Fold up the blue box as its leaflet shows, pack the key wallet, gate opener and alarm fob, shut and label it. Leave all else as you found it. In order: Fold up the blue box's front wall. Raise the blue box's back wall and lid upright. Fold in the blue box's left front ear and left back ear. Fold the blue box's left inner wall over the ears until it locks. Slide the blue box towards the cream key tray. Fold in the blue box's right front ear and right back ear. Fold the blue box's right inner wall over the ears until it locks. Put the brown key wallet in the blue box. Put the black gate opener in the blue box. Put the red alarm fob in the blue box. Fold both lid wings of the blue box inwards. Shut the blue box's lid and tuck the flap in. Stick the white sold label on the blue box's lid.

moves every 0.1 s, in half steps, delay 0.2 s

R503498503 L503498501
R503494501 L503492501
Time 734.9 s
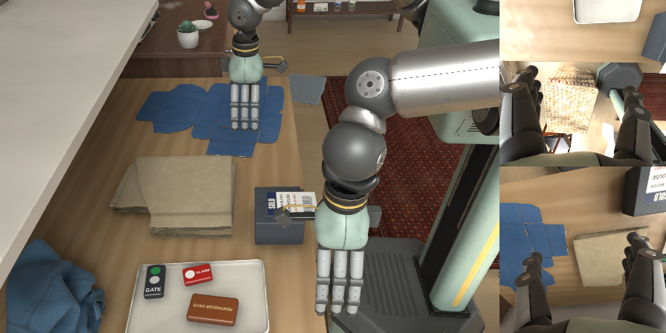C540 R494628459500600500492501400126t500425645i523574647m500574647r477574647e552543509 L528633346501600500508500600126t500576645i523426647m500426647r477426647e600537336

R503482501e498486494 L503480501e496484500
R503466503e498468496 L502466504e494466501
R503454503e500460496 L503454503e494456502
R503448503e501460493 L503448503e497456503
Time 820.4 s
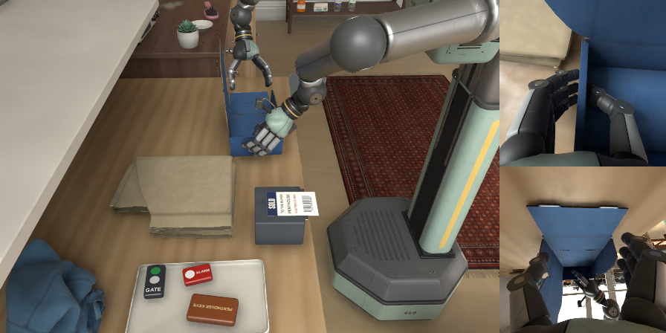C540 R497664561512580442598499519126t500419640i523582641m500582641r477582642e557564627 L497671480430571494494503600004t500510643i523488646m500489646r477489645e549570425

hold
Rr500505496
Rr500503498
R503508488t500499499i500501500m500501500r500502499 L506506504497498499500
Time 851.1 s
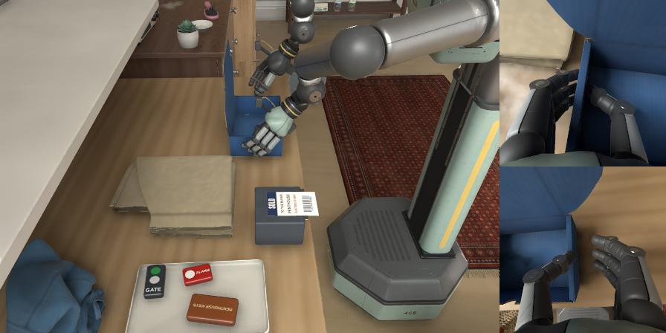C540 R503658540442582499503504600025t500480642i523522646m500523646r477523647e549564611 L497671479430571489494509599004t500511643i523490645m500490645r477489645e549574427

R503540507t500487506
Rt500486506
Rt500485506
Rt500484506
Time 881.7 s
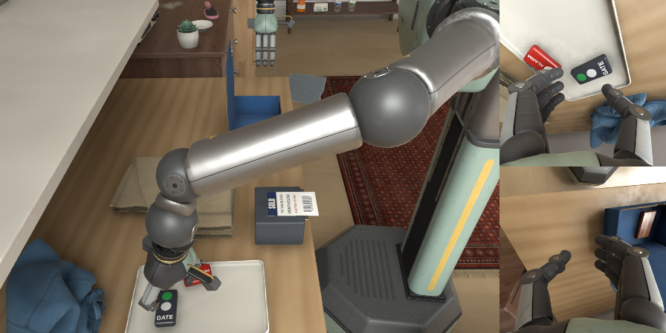C540 R509643563499597474497474403037t500472645i523527647m500526647r477526647e575552614 L456664357481597516445503416060t500540645i523463647m500462647r477463647e540564355

L502496499488532503500e490504513
L500496500486532504500
L502496499486532502500
L500494500486534504500
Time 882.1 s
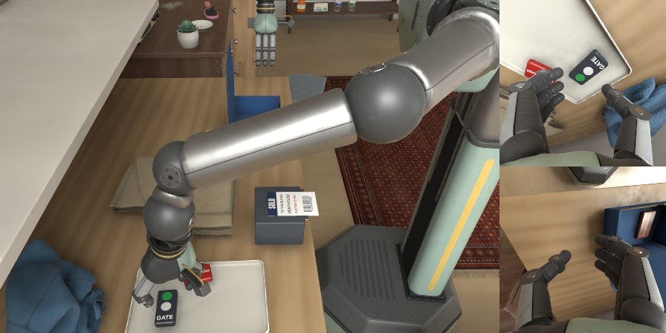C540 R509643563499597474497474403037t500472645i523527647m500526647r477526647e575551614 L456663356482598510425493435060t500540645i523463647m500462647r477463647e539564357

L503494501486534504500e497506503
L503496501486532504500
L502496499488532503500
L500494500488532503500
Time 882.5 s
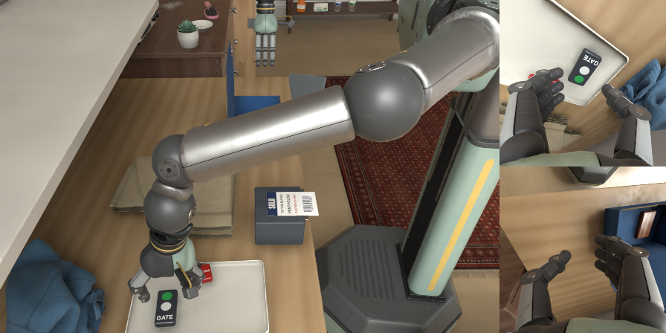C540 R509643563499597474497474403037t500472645i523527647m500526647r477526647e575552614 L455662356482598505412486455060t500540645i523463647m500462647r477463647e538563357

L502496499486532502500e496502502
L502496499486532504500
L502496499486532504500
L502494499488526503500
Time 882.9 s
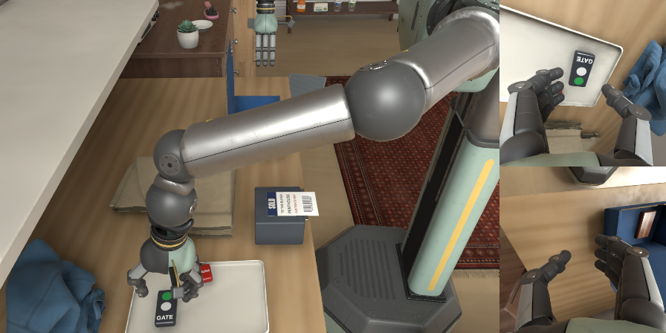C540 R509643563499597474497474403037t500472645i523527647m500526647r477526647e575552614 L455662356481598500404482479060t500540645i523463647m500462647r477463647e539563357

L503496501
L503498501500502500500
hold
hold
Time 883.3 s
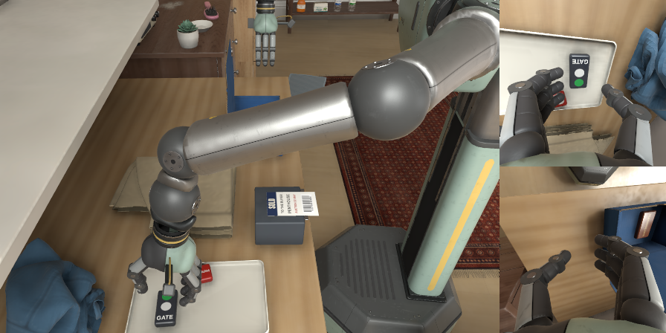C540 R509643563499597474497474403037t500472645i523527647m500526647r477526647e575552614 L455661356479598497402479495060t500540645i523463647m500462647r477463647e539562356

hold
hold
L503496503
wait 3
L501508497500498489500
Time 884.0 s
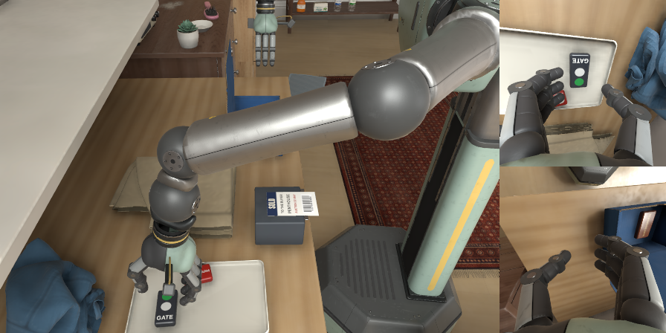C540 R509643563499597474497474403037t500472645i523527647m500526647r477526647e575552614 L455661356480598497402479495060t500540645i523463647m500462647r477463647e539562356

L500518496502498480500
L497522497505498476500
L497522497503496477500e432546590
L500524500502498484500e447554579
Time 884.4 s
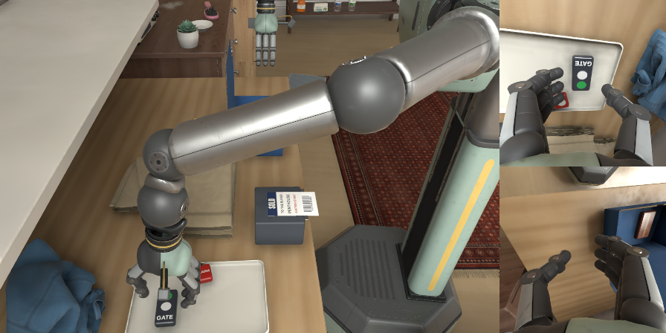C540 R509643563499597474497474403037t500472645i523527647m500526647r477526647e575552614 L455665355492600499401492493060t500540645i523463647m500462647r477463647e530565366

L503530501t500498500i500502500m500502500r500502500e465550556
L504532500499500498500t500497499i500501500e480540539
L506532499t500493499i500503500m500503500r500503500e486534528
L504520500t500499500i500501500m500501500r500501500e490522517
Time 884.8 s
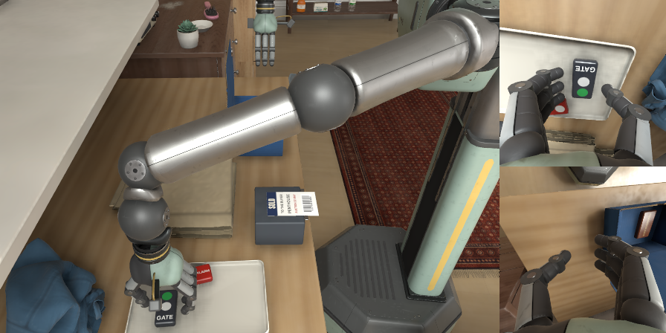C540 R509643563499597474497474403037t500472645i523527647m500526647r477526647e575551614 L455672355500600500400500492058t500539645i523463647m500463647r477464647e523574378

Le495508509
L503500501500500500500t500499500i500502500m500502500r500502500
Lt500495500i500505500m500505500r500505500
hold
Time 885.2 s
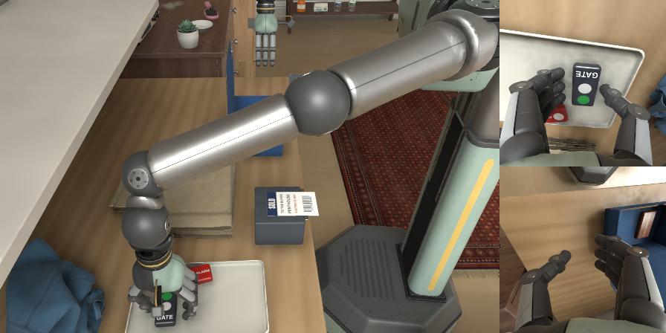C540 R509643563499597474497474403037t500472645i523527647m500526647r477526647e575551614 L455674355500600500400500492054t500536645i523464647m500464647r477465647e522577379

Lt500495500i500505500m500505500r500505500
Lt500495500i500505500m500505500r500505500
Lt500495500i500505500m500505500r500505500
Lt500495500i500505500m500505500r500505500
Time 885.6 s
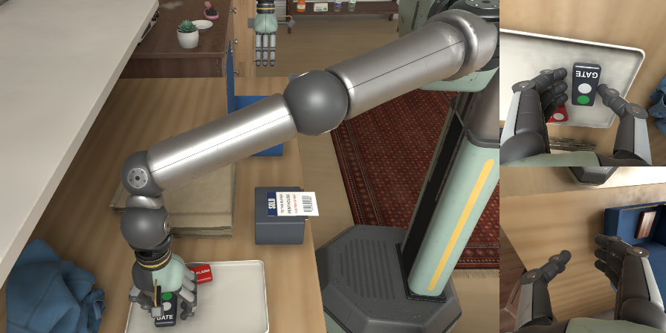C540 R509643563499597474497474403037t500472645i523527647m500526647r477526647e575551614 L455674355501600500400501492045t500531645i523469647m500469647r477470647e522577380

Lt500495500i500505500m500505500r500505500
Lt500495500i500505500m500505500r500505500
Lt500499500i500501500m500501500r500501500
Lt500495498i500501499m500502499r500502499
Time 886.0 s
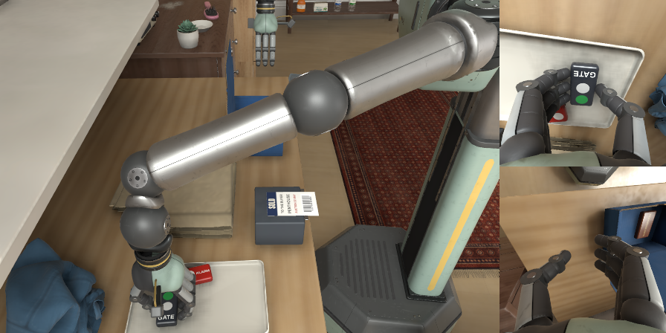C540 R509643563499597474497474403037t500472645i523527647m500526647r477526647e575551614 L455674355500600500400500492037t500529646i523474647m500474647r477473647e522577380

Lt500491497i500503499m500503499r500504499
Lt500488497i500505499m500505499r500505499
Lt500490497r500506499
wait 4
L504496500
L511480500
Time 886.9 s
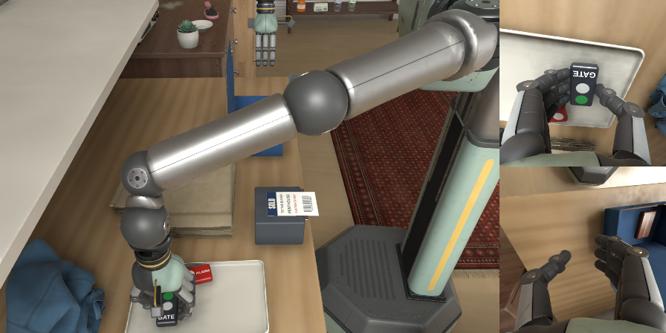C540 R509643563499597474497474403037t500472645i523527647m500526647r477526647e575551614 L455674355501600500400501492036t500527645i523474646m500474647r477473647e522577380

L517460499
L522450501
L520454502
L513470501
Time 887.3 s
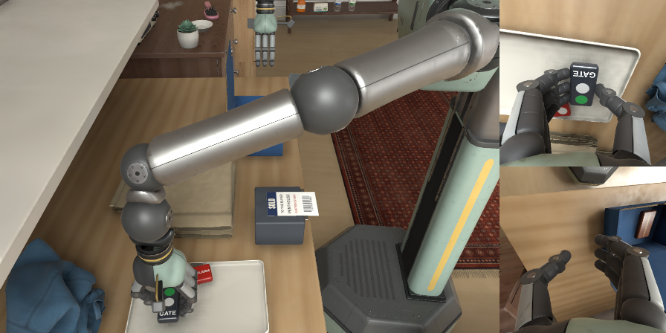C540 R509643563499597474497474403037t500472645i523527647m500526647r477526647e575551614 L457668355500600500400500492036t500527645i523474647m500473647r477473647e526570372

hold
hold
hold
L514476529503492507500
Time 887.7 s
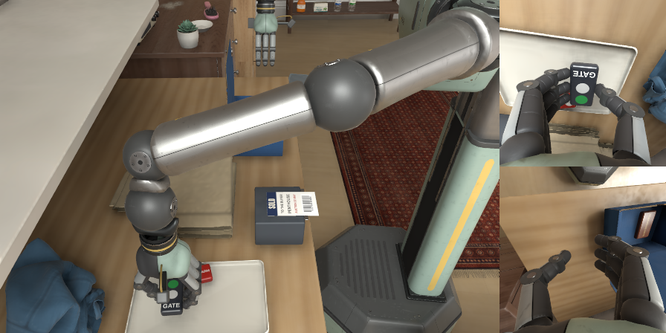C540 R509643563499597474497474403037t500472645i523527647m500526647r477526647e575551614 L458664355500600500400500492036t500527645i523474647m500473647r477473647e527568369

L526452556504484516500
L534438570506482519500
L536438578507480517500
L534452585505478513500
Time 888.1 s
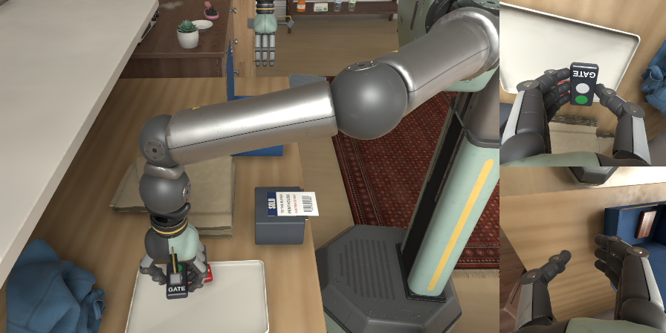C540 R509643563499597474497474403037t500472645i523527647m500526647r477526647e575551614 L461658362493600502402493484036t500527645i523474647m500473647r477473647e535564360

L534472594504478505500
L536488600504476498500
L539496601503474497500
L540498600502474495500
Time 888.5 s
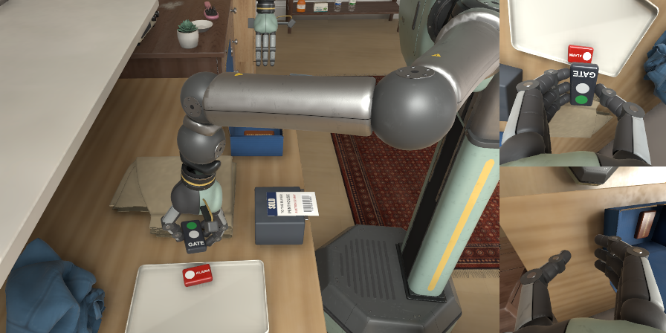C540 R509643563499597474497474403037t500472645i523527647m500526647r477526647e575551613 L469649384485599503407487465036t500527645i523474647m500473647r477473647e545562352

L540498600502474495500e461490536
L538500599502474495500e460474539
L539498601502474495500e454468550
L538498599501474493500e455468552
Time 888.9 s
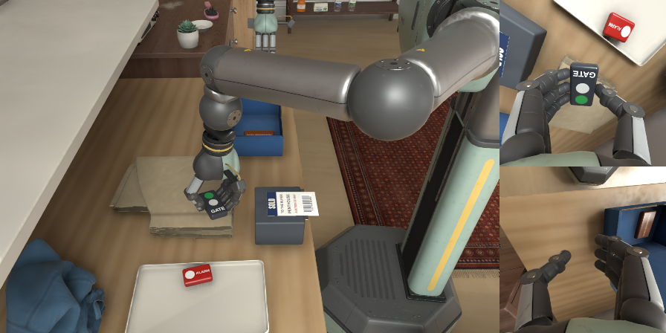C540 R509643563499597474497474403037t500472645i523527647m500526647r477526647e575552614 L477650406487599501416490448036t500527645i523474647m500473647r477473647e538560358

L539498601501474493500e451464564
L538498599502474495500e453474568
L540498598502474495500e457486566
L540500598504474494500e459484572
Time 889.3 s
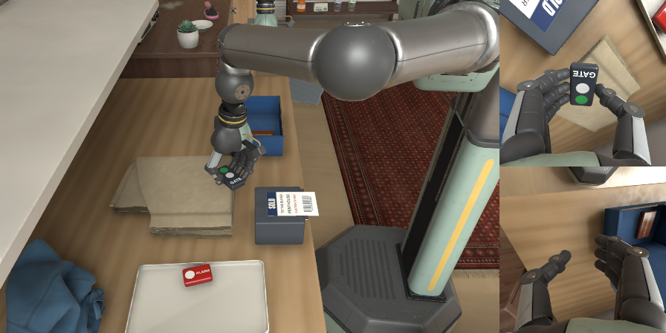C540 R509643563499597474497474403037t500472645i523527647m500526647r477526647e575551614 L485649429491600499427493432036t500527645i523474647m500473647r477473647e528553371

L537500597502474495500e461480577
L537498597502474495500e464488583
L540498598502474495500
L537498597502474495500e472492588
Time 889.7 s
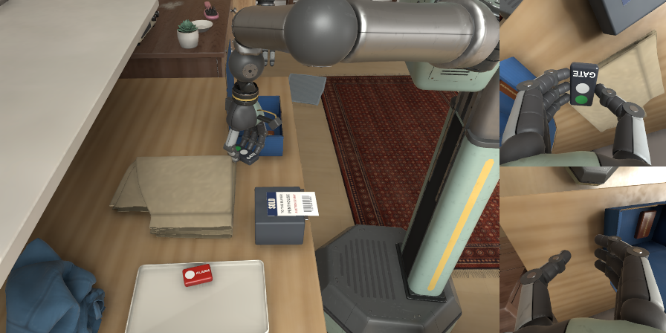C540 R509643563499597474497474403037t500472645i523527647m500526647r477526647e575551614 L492650448495600499440496420036t500527645i523474647m500473647r477473647e522550383

L535498598502474495500e476488593
L531500598502474495500e481498593
L524502598503474497500
L515502602502474499500
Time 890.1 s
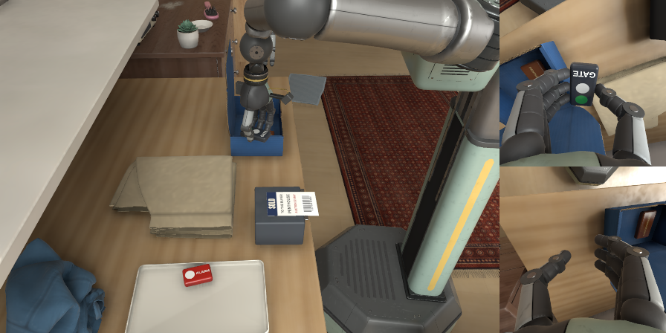C540 R509643563499597474497474403037t500472645i523527647m500526647r477526647e575551614 L500650470499600499456499410036t500527645i523474647m500473647r477473647e515548402

L506502602502474499500e495512600
L501502604502474499500e505496609
L501502604500474500500e512500610
L500502602501472502500e516516604
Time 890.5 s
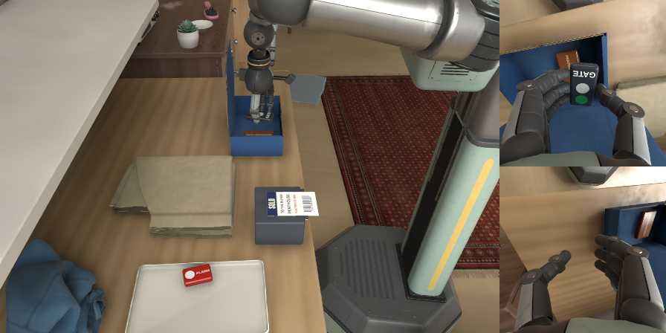C540 R509643563499597474497474403037t500472645i523527647m500526647r477526647e575551614 L502651496501600500478500402036t500527645i523474647m500473647r477473647e513549429

L498504603503472501500e522522602
L500502572502482499500e519520575
L502498530501492502500
L501498502501498502500
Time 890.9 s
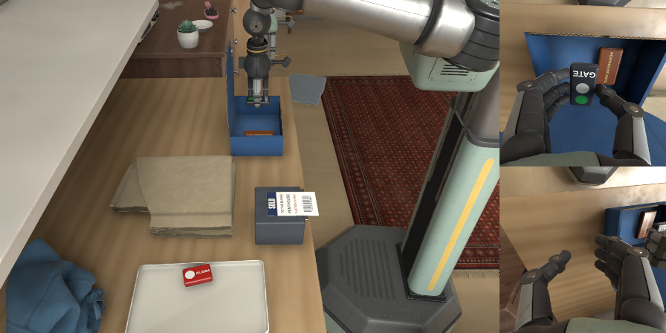C540 R509643564499597474497474403037t500472645i523527647m500526647r477526647e575552614 L502652516501600500495500400036t500527645i523474647m500473647r477473647e516552446

hold
hold
L502522499
L503558501
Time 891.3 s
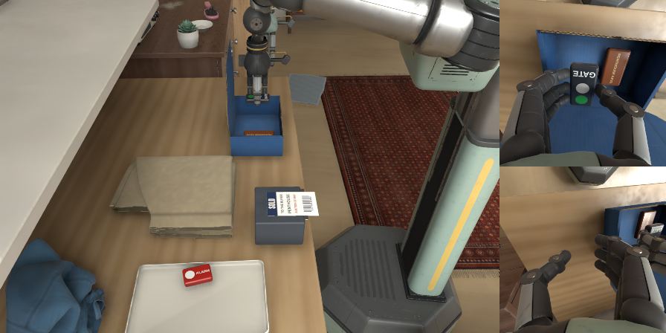C540 R509643563499597474497474403037t500472645i523527647m500526647r477526647e575552613 L502652517500600500497500400036t500527645i523474647m500473647r477473647e518553450

L500580500
L499580498
L502564499
L504550498t500492498i500506498m500506498
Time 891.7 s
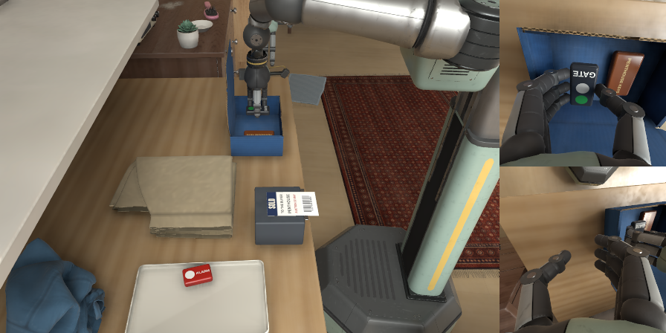C540 R509643564499597474497474403037t500472645i523527647m500526647r477526647e575552614 L501665518500600500497500400036t500527645i523474647m500473647r477473647e517560452

L501528497
L501510497
hold
hold
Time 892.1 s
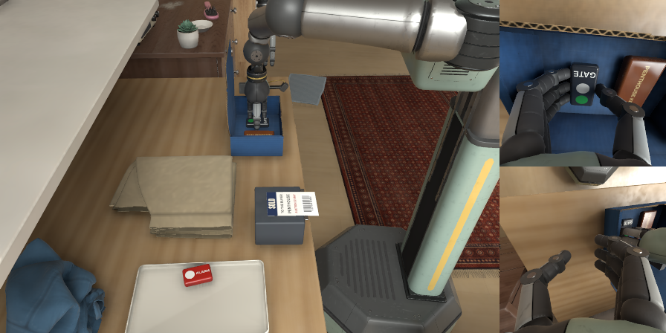C540 R509643563499597474497474403037t500472645i523527647m500526647r477526647e575552614 L501674518500600500497500400036t500527645i523474646m500474646r477474647e518568454

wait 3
L502498495
hold
hold
Li500504499m500504499
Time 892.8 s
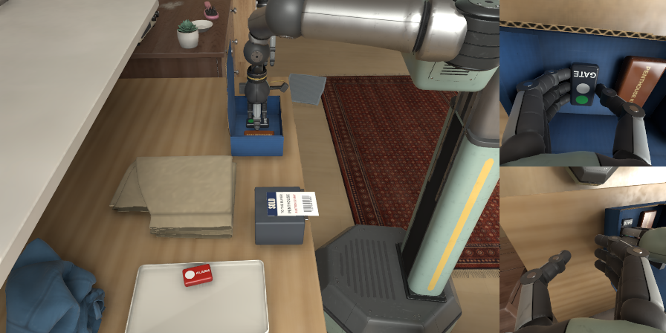C540 R509643564499597474497474403037t500472645i523527647m500526647r477526647e575552614 L502674518500600500497500400036t500527645i523474646m500474646r477474647e518568453

Lt500496499i500502499m500502499r500502499
Lt500501500i500501500m500501500r500499500
Li500499500m500499500
Lt500501500r500499500
Li500499500m500499500r500499500
Lt500501500i500498500m500498500r500498500
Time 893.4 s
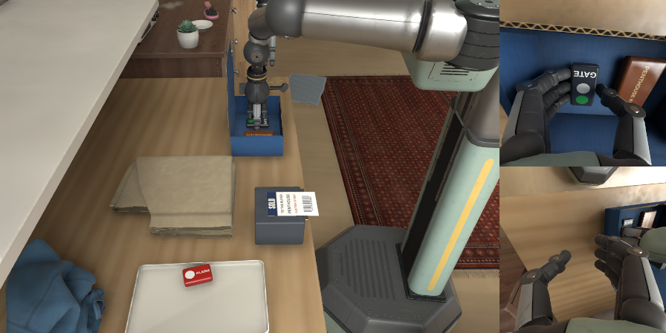C540 R509643563499597474497474403037t500472645i523527647m500526647r477526647e575552614 L502674518500600500497500400038t500529645i523474646m500473646r477473647e518568453

Lt500505500i500495500m500495500r500494500
Lt500506500r500494500
Lt500504500r500496500
Lr500499500
hold
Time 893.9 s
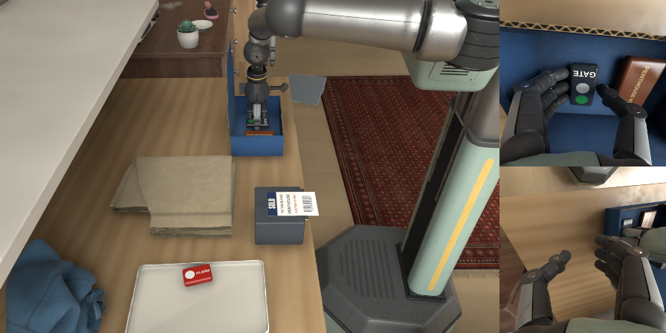C540 R509643563499597474497474403037t500472645i523527647m500526647r477526647e575552614 L502674518500600500497500400047t500533645i523469646m500469646r477468647e518568453

hold
L501476497t500501500i500499500m500499500e501482502
L501440497e498456494
L501414497
L503408497
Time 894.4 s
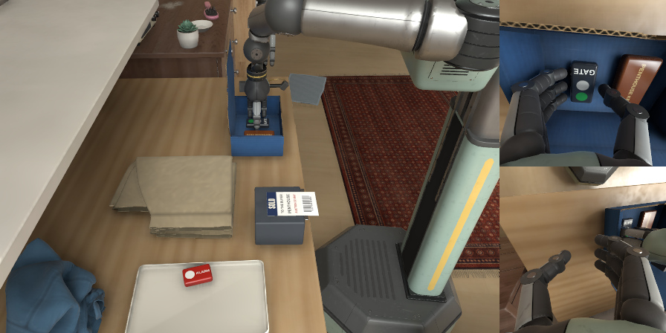C540 R509643564499597474497474403037t500472645i523527647m500526647r477526647e575551614 L501669518500600500497500400049t500534645i523468646m500468646r477467647e517563453

L504420485500498500500t500501500i500499500m500499500r500499500
L503438466
L502458438t500502500i500498500m500498500r500498500
L502478412502498499500t500501500i500499500m500499500r500499500
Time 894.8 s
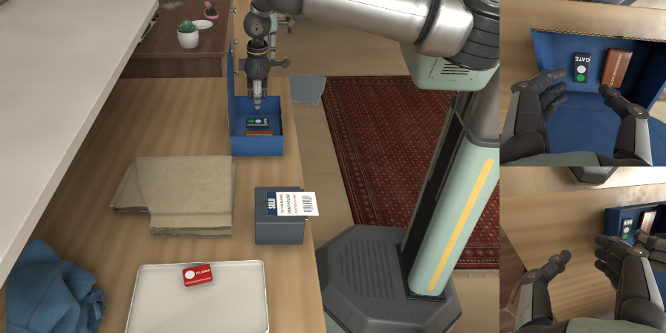C540 R509643564499597474497474403037t500472645i523527647m500526647r477526647e575551614 L502653516500600500498500400050t500535645i523467646m500467646r477467647e517555449

L503490394503498501500t500502500i500498500m500498500r500498500e484484396
L504492392503498501500t500501500i500499500m500499500r500499500e491484393
L504492392503498501500t500502500i500498500m500498500r500498500e498490392
L502494393503498501500t500501500i500499500m500499500r500499500e505494394
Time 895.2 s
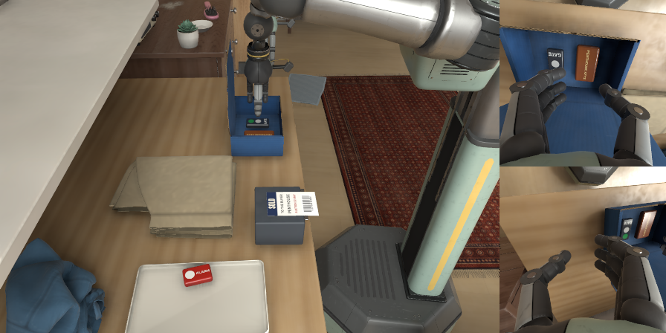C540 R509643563499597474497474403037t500472645i523527647m500526647r477526647e575551613 L502648497499600502499502400053t500536645i523466646m500466646r477466647e514550430

L502494393t500502500i500498500m500498500r500498500e512496399
L501494391500496500500t500501500i500499500m500500501r500499500e518498394
L498494394503496501500t500502500i500498500m500498500r500498500e526496402
L492496395503496501500t500502500
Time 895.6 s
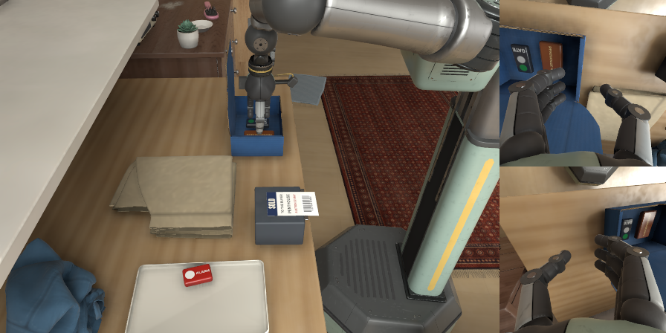C540 R509643563499597474497474403037t500472645i523527647m500526647r477526647e575552614 L502647470498600504501504400055t500537645i523464646m500464646r477464646e516547400

L482496397505496502500
L472498399506496504500m500499500
L464498400506494504500
L461498404506492504500e547506428
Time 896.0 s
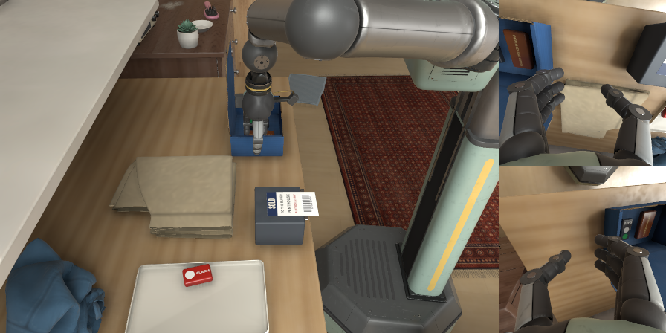C540 R509643563499597474497474403037t500472645i523527647m500526647r477526647e575552614 L498646448496600508504508400058t500539645i523463646m500463646r477463646e525549377

L458498402506492504500
L458498402506494504500
L458500402506494504500
L458500402506494504500
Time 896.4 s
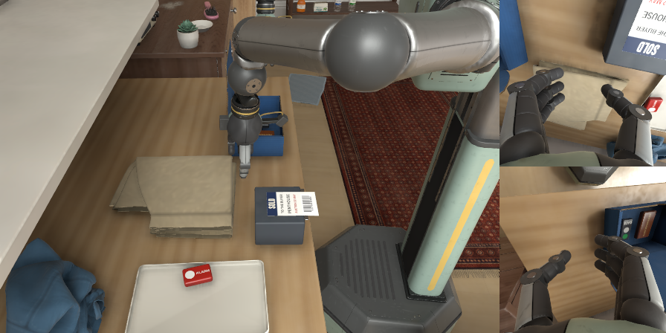C540 R509643563499597474497474403037t500472645i523527647m500526647r477526647e575552614 L489646426493599513509513401059t500539645i523463646m500463646r477463646e536551361

L458498401506492504500
L459498404506492504500e531510471
L460498406506494504500e526506478
L460498406506494504500e521508482
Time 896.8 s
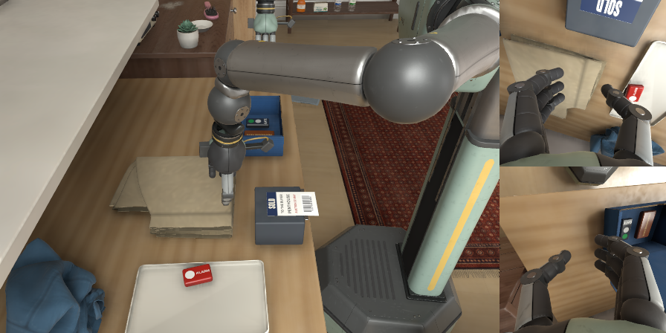C540 R509643563499597474497474403037t500472645i523527647m500526647r477526647e575552614 L480646408490598517513518403059t500539645i523463646m500463646r477463646e543554354

L462506412506494504500e511508491
L468516425504494505500
L477536447
L490562476501498502500
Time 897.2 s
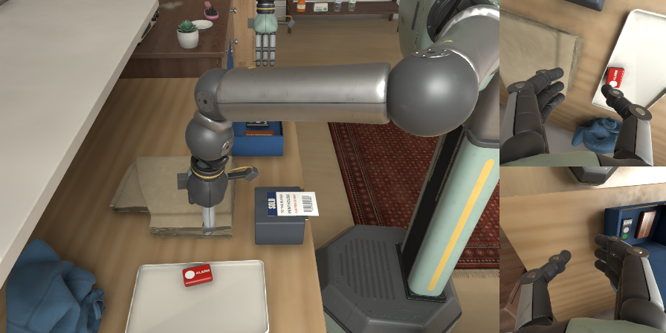C540 R509643563499597474497474403037t500472645i523527647m500526647r477526647e575552614 L471648388487597521517523404059t500539645i523463646m500463646r477463646e549556349

L498556494
L502526499
hold
L505496502
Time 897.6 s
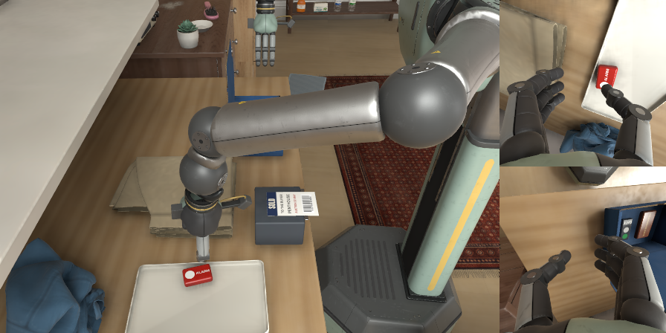C540 R509643563499597474497474403037t500472645i523527647m500526647r477526647e575552614 L469659382486597522518524405059t500539645i523463646m500463646r477463646e547560350

hold
L504508498509500501500t500499500
L505522496524502501500t500496500i500502501m500502500r500502500
L505528496527502502500t500498500
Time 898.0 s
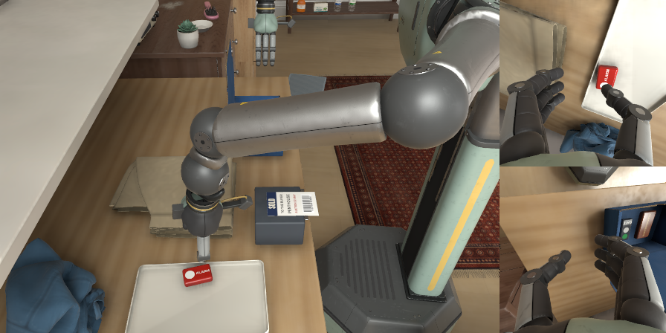C540 R509643563499597474497474403037t500472645i523527647m500526647r477526647e575552614 L469659383485596524518527405059t500539645i523463646m500463646r477463646e548561349

L505528496520502502500i500501500m500501500r500501500
L506526498513502501500t500495500i500503500m500503500r500503500
L503522501t500499500i500502500m500502500r500502500
L500514496t500497500
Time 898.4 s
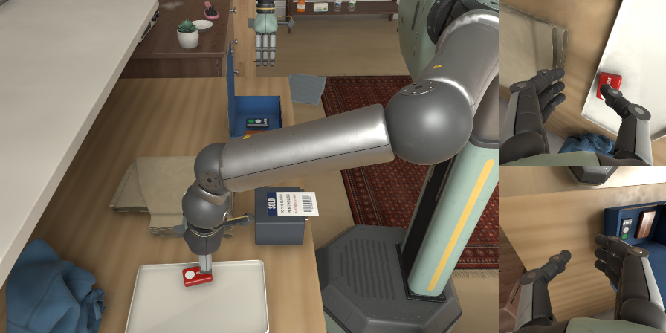C540 R509643563499597474497474403037t500472645i523527647m500526647r477526647e575552614 L470666382485591539517542411055t500536645i523465647m500464646r477465647e549566348

L504506483t500501500
L504504474t500503501
L503502471t500505501
L505502470t500506501
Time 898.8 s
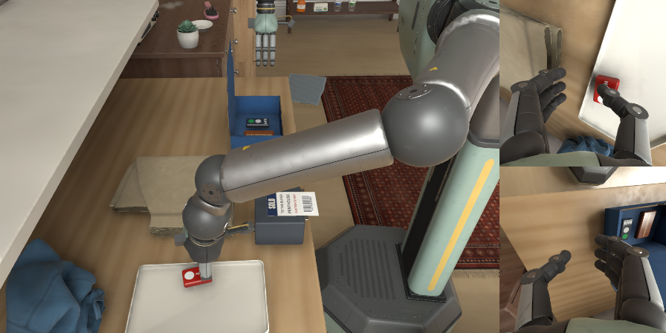C540 R509643563499597474497474403037t500472645i523527647m500526647r477526647e575552614 L470668380485591540516542411048t500531644i523466647m500465646r477466647e549567348

L505502472t500507501
L506490478497498499500t500508501
L503474486495498498500m500501500r500501500
L499470492488498497500t500506501i500499500m500499500r500499500
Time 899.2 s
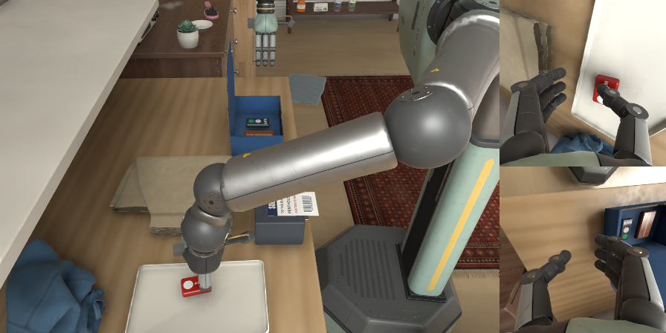C540 R509643563499597474497474403037t500472645i523527647m500526647r477526647e575552614 L470667373485591539517541411051t500534645i523466647m500465646r477466647e550567348

L497482488476498490500t500501500
L497492484469496487500i500498500m500498500r500498500
L496494484466496486500i500498500
L497496484466496486500i500497500m500498500r500498500
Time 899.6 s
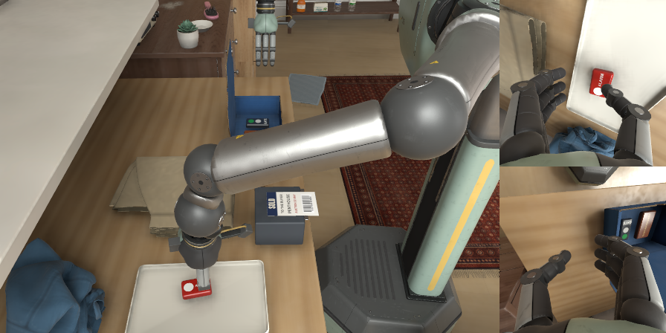C540 R509643563499597474497474403037t500472645i523527647m500526647r477526647e575552614 L470663371489596527520529406056t500539645i523466647m500465646r477466647e548564349

L497496482466496486500i500498500r500498500e450502545
L496496486474496489500
hold
hold
